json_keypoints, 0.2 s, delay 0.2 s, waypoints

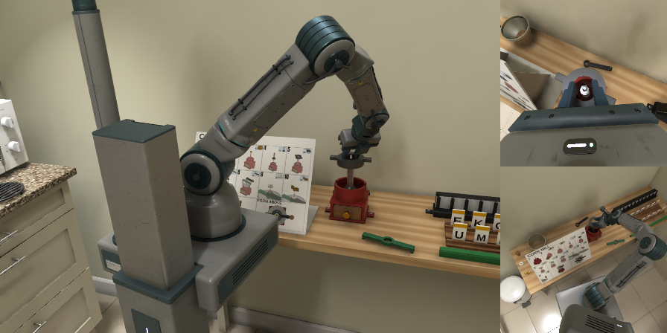R 542 -193 212, 47 41 -78, 66 -75 0, 31. Base. Camera -681 -590 727, 78 49 -39, 51 -86 -6
{"arm": {"points": [485.5, -242.3, 305.7, 525.2, -173.9, 212.0, 558.6, -212.3, 211.9]}, "base": [0.0, 0.0, 0.000]}

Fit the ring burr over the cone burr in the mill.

{"arm": {"points": [485.0, -244.7, 303.5, 523.7, -174.9, 209.8, 559.5, -216.5, 209.7]}}
